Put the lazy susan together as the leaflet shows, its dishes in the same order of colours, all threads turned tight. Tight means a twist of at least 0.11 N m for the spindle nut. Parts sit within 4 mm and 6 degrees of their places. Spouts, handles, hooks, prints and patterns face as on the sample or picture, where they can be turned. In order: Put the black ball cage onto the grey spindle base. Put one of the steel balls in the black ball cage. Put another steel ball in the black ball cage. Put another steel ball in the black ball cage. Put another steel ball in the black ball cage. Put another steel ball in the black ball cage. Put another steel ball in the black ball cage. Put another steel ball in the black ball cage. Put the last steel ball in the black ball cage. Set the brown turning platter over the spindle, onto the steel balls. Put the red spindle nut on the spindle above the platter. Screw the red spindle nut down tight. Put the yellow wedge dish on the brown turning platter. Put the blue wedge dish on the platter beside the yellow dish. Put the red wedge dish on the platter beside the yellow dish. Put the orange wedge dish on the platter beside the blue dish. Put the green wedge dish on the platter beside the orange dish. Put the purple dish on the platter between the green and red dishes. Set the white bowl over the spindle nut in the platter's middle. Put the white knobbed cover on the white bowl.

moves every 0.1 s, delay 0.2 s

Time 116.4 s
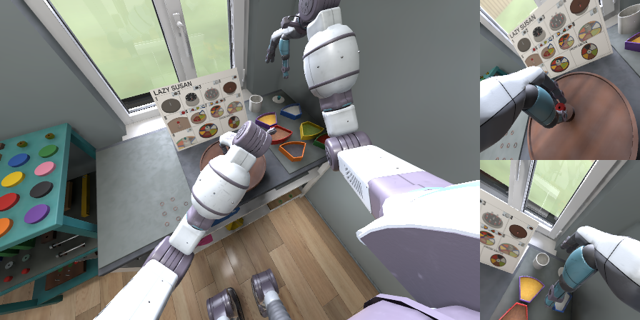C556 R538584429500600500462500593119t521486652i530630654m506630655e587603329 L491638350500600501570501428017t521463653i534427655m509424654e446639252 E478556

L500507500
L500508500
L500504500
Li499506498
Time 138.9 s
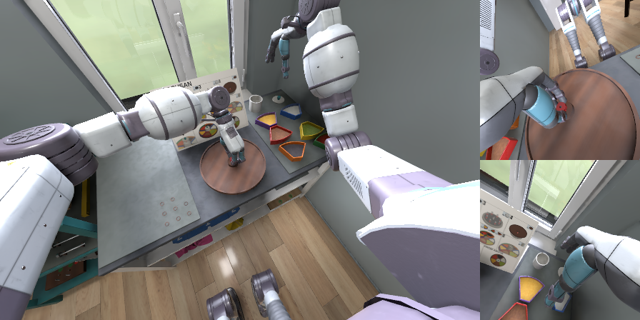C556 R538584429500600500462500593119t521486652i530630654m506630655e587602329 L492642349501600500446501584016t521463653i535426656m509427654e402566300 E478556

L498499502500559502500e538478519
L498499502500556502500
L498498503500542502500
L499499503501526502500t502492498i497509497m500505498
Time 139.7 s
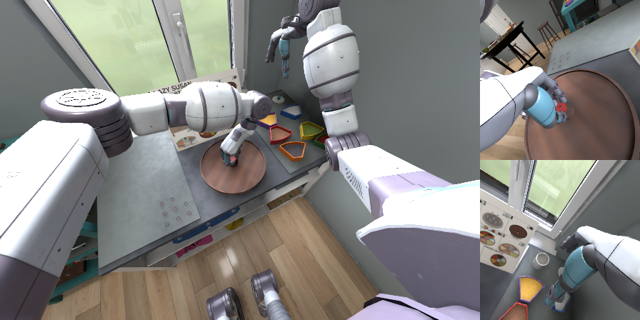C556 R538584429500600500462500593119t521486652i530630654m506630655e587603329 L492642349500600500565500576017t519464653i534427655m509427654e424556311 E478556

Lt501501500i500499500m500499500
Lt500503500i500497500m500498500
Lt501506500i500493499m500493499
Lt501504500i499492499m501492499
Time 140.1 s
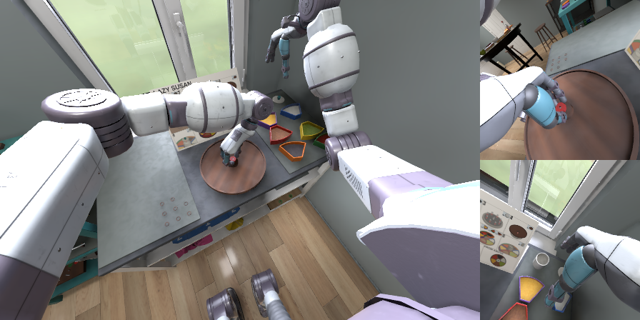C556 R538584429500600500462500593119t521486652i530630654m506630655e587602329 L492642349500600500567500574020t520465653i535424656m508425655e424556311 E478556

Lt501501500i499495499m501492499
L500500500500498500500m500498500
L500499500500492500500t501498500i499501500
L500499500500482500500t501497500e498497500
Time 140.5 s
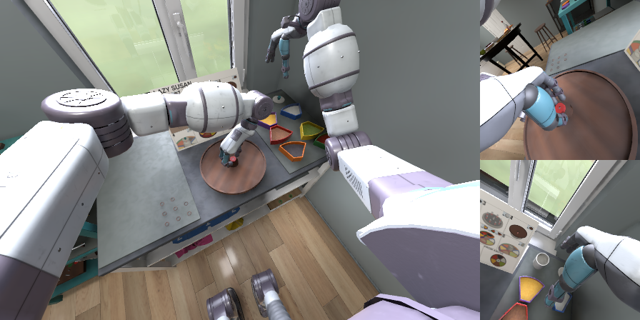C556 R538584429500600500462500593119t521486652i530630654m506630655e587602329 L492642349500600500567500574032t521470653i534417654m509416654e424556311 E478556

L500500500500464500500m500501500e492497498
L500500501500449499500e481506493
L499501501500442499500
L499501501500441499500
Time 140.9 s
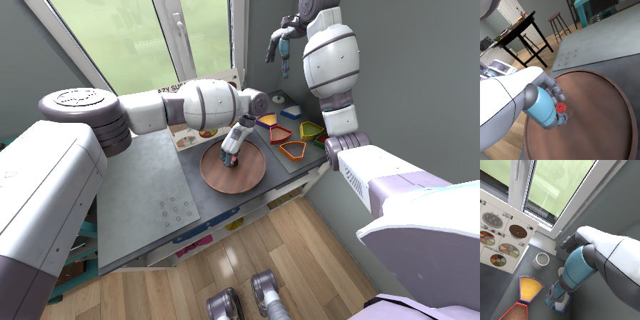C556 R538584429500600500462500593119t521486652i530630654m506630655e587603329 L492641349499600501544500590029t521467653i533418654m509417654e423556311 E478556

L499500500500441499500
L499500499500442498500e449518471
L499500500500442498500
L499500500501442498500e446508465
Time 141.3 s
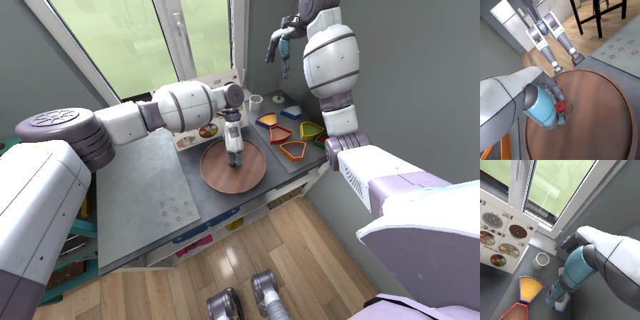C556 R538584429500600500462500593119t521486652i530630654m506630655e587603329 L492642349498600500463499593028t522466653i533418654m509417654e408563303 E478556

L499500500501445498500
L499499500501449498500e457497469
L499499500501455498500
L500498500501463498500
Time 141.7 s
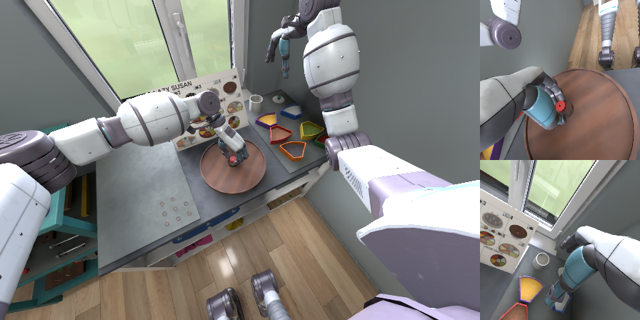C556 R538584429500600500462500593119t521486652i530630654m506630655e587602329 L492642349498600499407499537028t522466653i533418654m509417654e388566291 E478556

L500499500501468498500e480490486
L500499500501469499500e484484491
L499499500501470499500e488481495
L500499499501471499500
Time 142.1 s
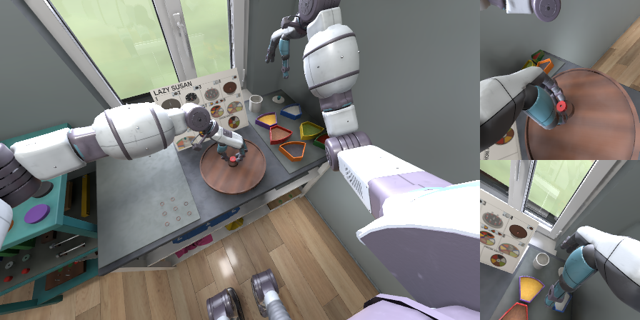C556 R538584429500600500462500593119t521486652i530630654m506630655e587603329 L492641350500600499402499482028t522466653i533418655m509417654e377563283 E478556

L500500499501471500500
L501500499501471500500
L501500500501467500500
L501500500501462500500
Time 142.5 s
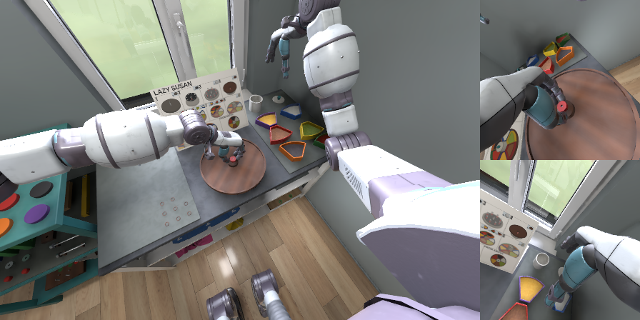C556 R538584429500600500462500593119t521486652i530630654m506630655e587603329 L491641349500600499418499442028t522466653i533418655m509417654e373560280 E478556

L501500500501458501500
L501499500501453501500e524539502
L501500500501446501500e535539511
L501500500502442502500
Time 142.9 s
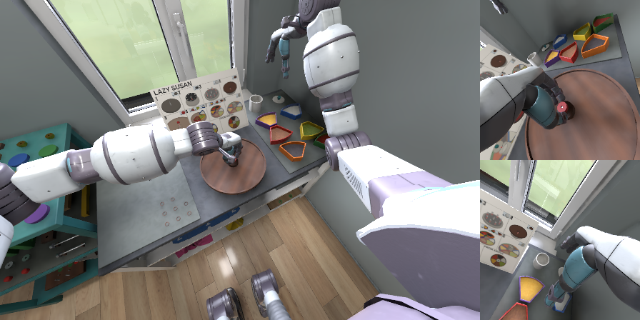C556 R538584429500600500462500593119t521486652i530630654m506630655e587603329 L491641350501600499458499409028t521466653i533418655m509417654e376574276 E478556

L502500500501441502500t500501500i500501500e556539519
L502499500501453502500i500504500m500503500
L502499500501470503500i500505500m500504500
L500501499500486503500i500505500
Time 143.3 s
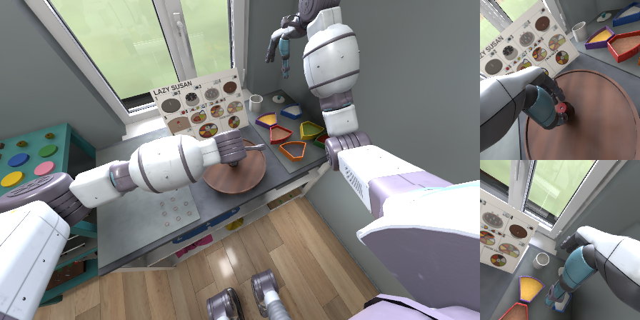C556 R538584429500600500462500593119t521486652i530630654m506630655e587602329 L491641350502600500536499407030t520468653i533418655m509417654e392590281 E478556

L500501500500497502500i500505500m500504500
L499501500500507501500i500505500m500504500
L499500500499515501500i500505500m500504500e484488499
L499500500499530500500i500505500m500504500
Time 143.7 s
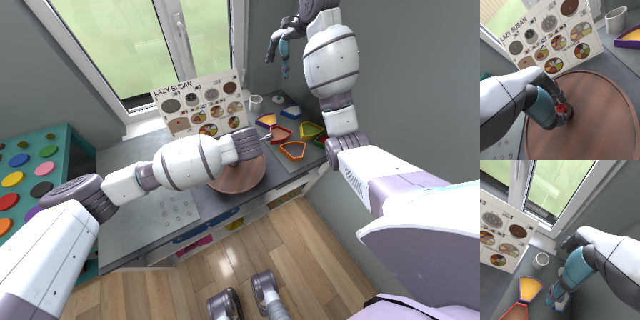C556 R538584429500600500462500593119t521486652i530630654m506630655e587603329 L491641350501600501560500420026t521469653i533424655m509421654e401596283 E478556

L500500501499547500500i500503500m500504500e453468487
L499500500500557499500i500500499m500504500e447460483
L499499499500560498500m500504500
L498499499499554498500m500504500e462460488
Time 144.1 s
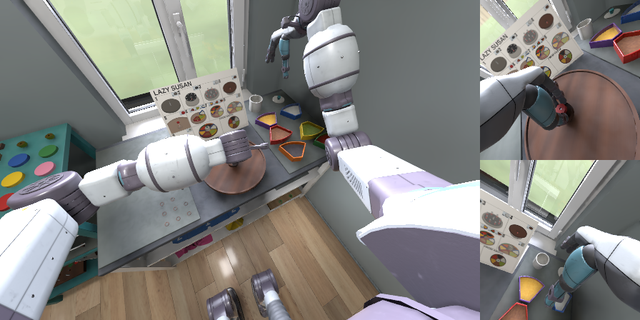C556 R538584429500600500462500593119t521486652i530630654m506630655e587603329 L491642350499600500523500403022t521469653i534428655m509426654e390588281 E478556

L499498500499547498500t500496500i500503500m500499500
L500499499499543498500t501491499i499507499m500501499e485460503
L500499499499538498500t501487497i498510497m500503497
L500499499499532498500t501487497i498510497m500506498e498462512
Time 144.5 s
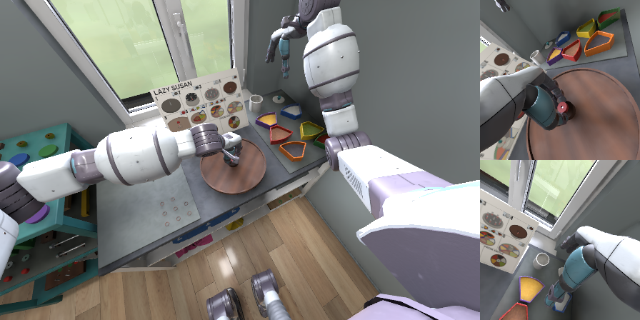C556 R538584429500600500462500593119t521486652i530630654m506630655e587602329 L492641350499600500449499414021t521468653i534424655m509430654e375571278 E478556

L499500499499529499500t501487497i498512496m500507498e503463515
L499499500499529499500i498513496
L499499500499529499500
L499500499499530500500m499506497e508516504
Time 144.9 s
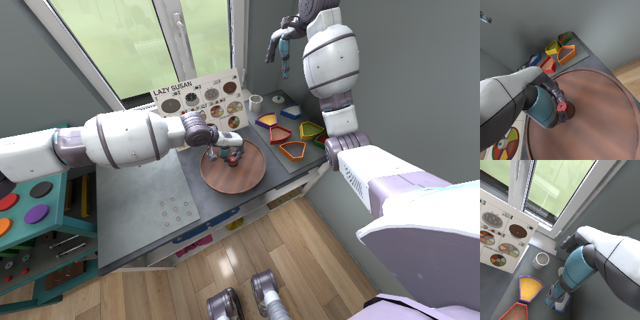C556 R538584429500600500462500593119t521486652i530630654m506630655e587603329 L492642350500600500415500448016t521463653i534424656m509429654e374556282 E478556

L498500499499530500500e511529502
L498500498499531500500
L498500499499536500500
L498500499499543500500e530510521
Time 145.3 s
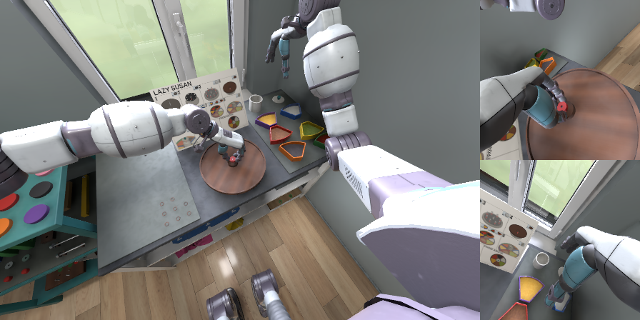C556 R538584429500600500462500593119t521486652i530630654m506630655e587603329 L492641350500600500401500487016t521463653i535424656m509430654e378559285 E478556

L498500499499549501500
L497500499499554501500e546499532
L497500499499558501500
L497500500500560502500t504490498i497514496m500507497e554489532
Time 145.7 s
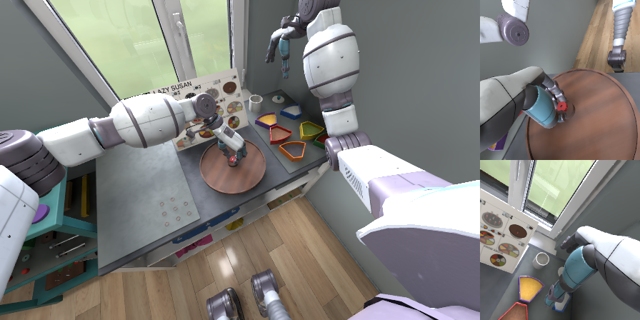C556 R538584429500600500462500593119t521486652i530630654m506630655e587602329 L492641349501600500410501544015t520462652i535424656m508429654e389565292 E478556

L496500500500560502500e553484530
L496499501500560502500e548482525
L496500502500560502500e542482521
L496500502500560502500t506489497e535479517
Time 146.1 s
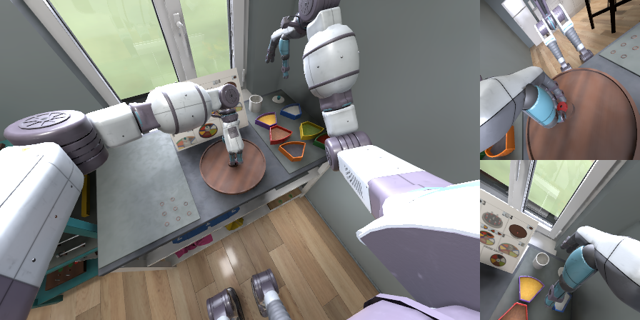C556 R538584429500600500462500593119t521486652i530630654m506630655e586603329 L492642349501600500473500596015t519462653i534424656m508429654e409562305 E478556

L496499503500554502500e524488510
L496499503500539502500e512500503
L496500504501523502500t504493498i499508497m500504498e505502501
L497500504501511501500t501499500i500501500m500501500
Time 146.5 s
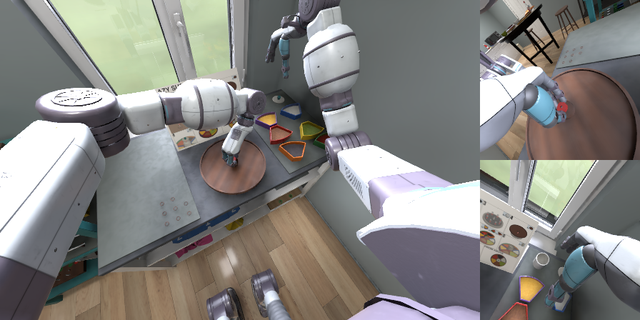C556 R538584429500600500462500593119t521486652i530630654m506630655e586602329 L492642348501600499552500585015t519463653i534425656m508429654e423555311 E478556

L497499505501505501500t500499500i500499500m500499500
Lt501500500i500499500m500499500
Lt501500500i500499500m500500499
Lt501501500i500498500m500501499
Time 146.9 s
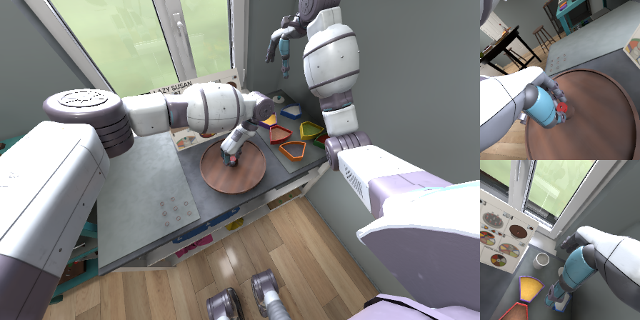C556 R538584429500600500462500593119t521486652i530630654m506630655e587603329 L492642349500600500570500572018t517464653i534424656m508427655e424556312 E478556

Lt501504500i500495500m500499499
Lt502507500i499493499m500493498
Lt502505500m501492498
Lt502501500i500497499m501493499
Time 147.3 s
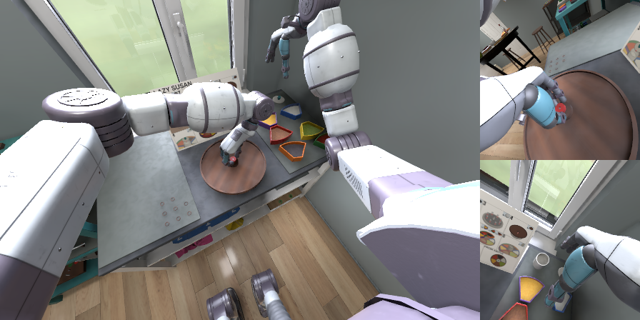C556 R538584429500600500462500593119t521486652i530630654m506630655e587603329 L492642349499600500570500572023t518466653i534422656m508424655e425556311 E478556

L501500499500497499500t501498500m501498500
L501500499500490499500t501497500i500501500m500501501e498500499
L500501499500475499500t501497500e496495500
L500501500500457500500e489502496
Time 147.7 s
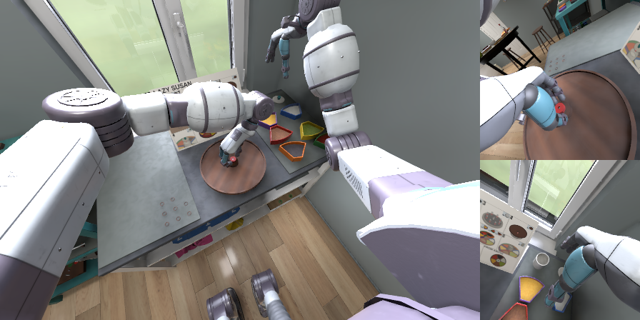C556 R538584429500600500462500593119t521486652i530630654m506630655e587602329 L492642349500600500569500573033t521470653i534417655m509416654e424556311 E478556

L500501501500445500500
L499500501500441499500e466518485
L499500500500441498500
L499500499500442498500
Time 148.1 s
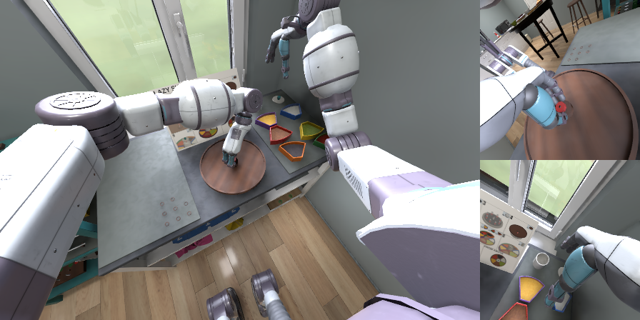C556 R538584429500600500462500593119t521486652i530630654m506630655e587603329 L492642349499600501522500598029t521467653i534418655m509417654e420558309 E478556

L499500499500442499500
L499500500500442499500
L499500501501443498500e448508465
L499500500501446498500
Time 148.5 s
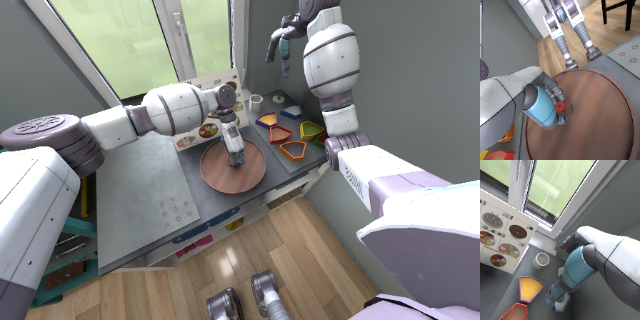C556 R538584429500600500462500593119t521486652i530630654m506630655e587602329 L492642349498600500442499581029t521467653i534418655m509417654e402565300 E478556

L499498500501450498500e458496469
L500499499501456498500
L500498500502462498500e473489481
L500500499501466498500
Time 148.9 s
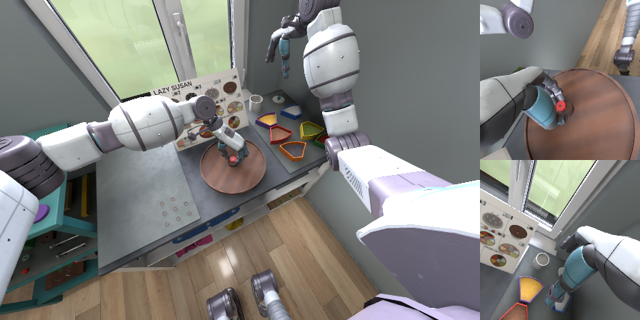C556 R538584429500600500462500593119t521486652i530630654m506630655e587603329 L492642349498600499402498517029t521467653i534418655m509417654e384566288 E478556

L501500499501466499500e484511481
L501500499501466499500e490539473
L500500499501465499500e496548472
L499500500501464500500
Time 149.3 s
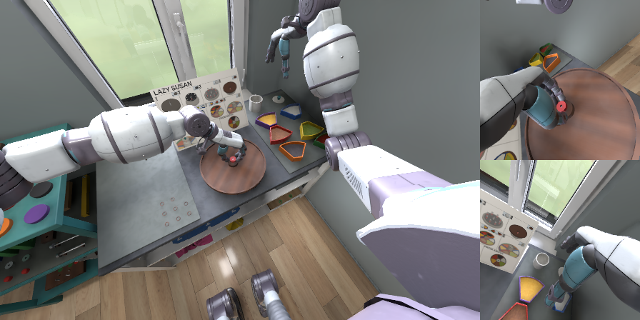C556 R538584429500600500462500593119t521486652i530630654m506630655e587602329 L492642349499600499406499466029t521467653i534418655m509417654e375564281 E478556

L500499500502462501500
L501500500502459501500
L501500500501456501500
L501500500501450501500e531539502
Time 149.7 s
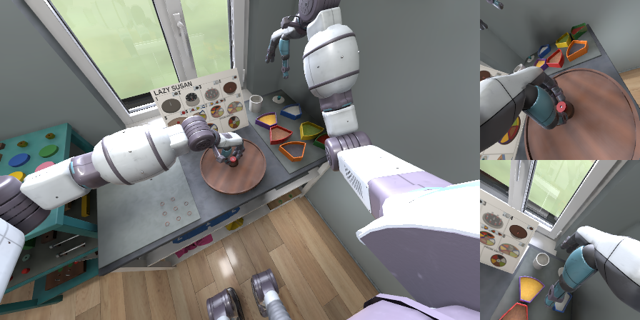C556 R538584429500600500462500593119t521486652i530630654m506630655e587603329 L492642350500600499435499424029t521467653i534418655m509417654e375581272 E478556

L501499500502446501500
L502499500502446502500e549536514
L502499500501449502500t500501500i500503499m500501500e550523521
L501499500501460502500i500506500m500505500
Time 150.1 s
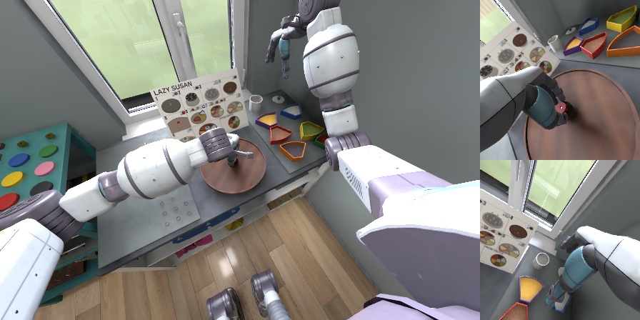C556 R538584429500600500462500593119t521486652i530630654m506630655e587603329 L491642350502600499500499400029t521467653i534418655m509417654e387597271 E478556

L501500500500473503500e530509512
L500501499i500505500m500505500
L500499500500499502500i500506500m500505500
L499500500500512501500i500506500m500505500
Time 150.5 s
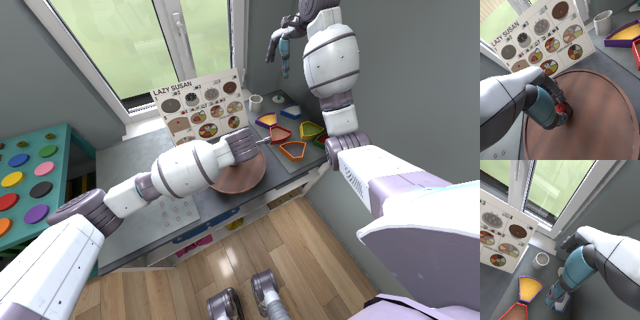C556 R538584429500600500462500593119t521486652i530630654m506630655e587603329 L491642349501600500554499416026t521468653i534422655m509421654e402605277 E478556

L500500501500524500500i500506500m500505500
L500500500500539500500t500498500i500502499m500501499e458476490
L500500499500552499500t501491498i499503498m500502498
L499500499499557499500t501485496i499505497m500504497e448461486
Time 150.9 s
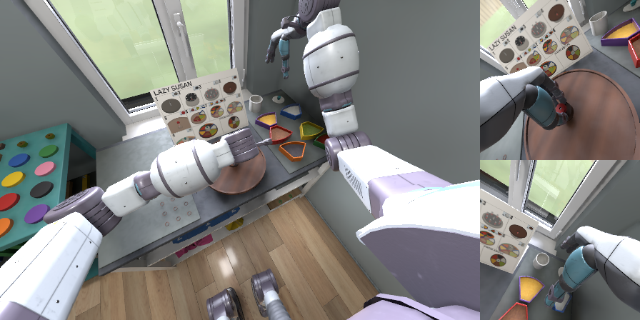C556 R538584429500600500462500593119t521486652i530630654m506630655e587603329 L492642350499600500542500409021t521468653i534428655m509426655e399602277 E478556

L498499499499556498500t501482496i498508497m500507497
L498499500500550498500t500484496i498509497e466460496
L498499501500544497500i498510497m499508497
L498499501499540498500
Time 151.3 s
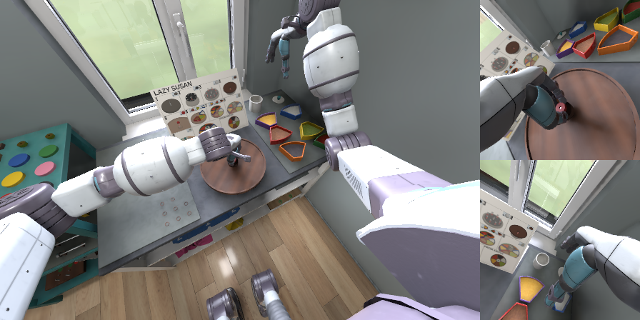C556 R538584429500600500462500593119t521486652i530630654m506630655e587603329 L492642350498600500468499405018t522465652i534427654m509426654e381588273 E478556

L498499501499537499500
L498499502499535499500e499465516
L498499502499533499500
L498499502499533499500
